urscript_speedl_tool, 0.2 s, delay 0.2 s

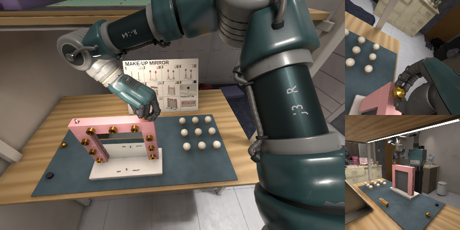R -84 306 308, 1 100 0, 98 -1 -19, 17, tips 13 31 124, 25 63 125, 6 62 124, -10 43 56, -22 42 51. Base. Head -17 45. Camera 594, 0 71 71, 100 0 0

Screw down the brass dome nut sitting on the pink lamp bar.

speedl(in_tool([0.003, -0.001, -0.045, -0.01, 0.00, -0.80]), a=5)
rq_move(201)
set_thumb([-0.002, -0.025, 0.005])
set_index([0.003, 0.011, 0.003])
set_middle([0.000, 0.008, 0.003])
set_ring([0.000, 0.000, 0.000])
set_little([0.000, 0.000, 0.000])
set_base([0.001, 0.000, 0.00])
set_head([0.00, 0.00])
